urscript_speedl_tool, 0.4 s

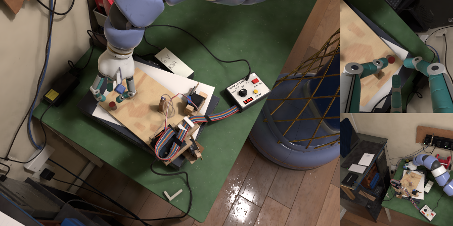R -173 612 332, -33 91 -27, -90 -21 39, 33, tips 0 -25 146, 21 12 146, -21 12 146. Camera 1491, -2 91 41, 100 2 0

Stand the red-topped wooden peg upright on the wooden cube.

speedl(in_tool([-0.021, -0.015, 0.081, 0.00, 0.00, 0.00]), a=5)
rq_move(197)
set_thumb([0.000, 0.008, 0.001])
set_index([-0.001, -0.002, 0.000])
set_middle([0.001, -0.002, 0.000])
